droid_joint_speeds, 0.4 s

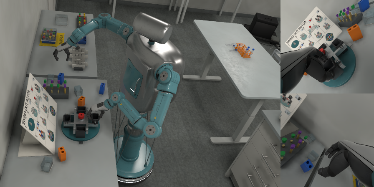R joints 41 80 -44 118 48 -69 63, 449 -424 202, 0 0 -100, 93 -36 0, 50, tips 15 14 125, 21 79 126, 4 79 125. L joints 33 34 -64 125 10 -78 51, 389 74 88, 8 -1 -100, -93 37 -7, 32, tips 15 -24 124, 20 -71 125, 4 -71 125. Torso joints 405. Base. Camera 894 1137 1329, -46 -61 -64, -87 47 18

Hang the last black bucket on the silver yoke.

[0.00, 0.00, 0.00, 0.00, 0.00, 0.00, 0.00, 0.48, 0.000, 0.000, 0.000, 0.000, 0.000, 0.000, 0.000, 0.000, 0.000, -0.06, 0.00, -0.03, -0.08, -0.07, 0.10, 0.01, 0.83, 0.000, 0.000, 0.000, 0.000, 0.000, 0.000, 0.000, 0.000, 0.000, 0.000, 0.000, 0.000, 0.000]
